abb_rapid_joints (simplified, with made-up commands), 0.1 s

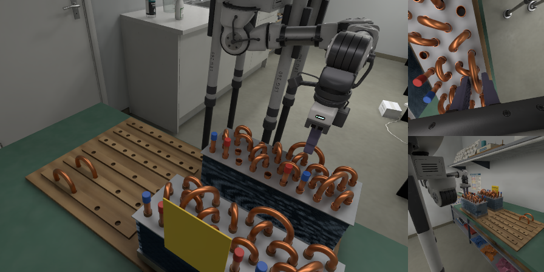R joints -103 101 81 103 78 96 88, 550 379 224, 0 0 -100, -100 -1 0, 22. Torso joints 672. Base. Camera 1113 415 596, -69 -41 -59, -55 83 7
MoveAbsJ [-103.5,100.7,81.5,103.2,77.6,95.7,88.3], v10, fine, tool0;
g_MoveTo 22.4;
Set_torso [671.5];
Set_base [0.0,0.0,0.0];

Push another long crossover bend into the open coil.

MoveAbsJ [-103.4,101.0,81.1,103.0,77.2,96.0,88.4], v20, fine, tool0;
Set_base [0.1,0.0,0.0];
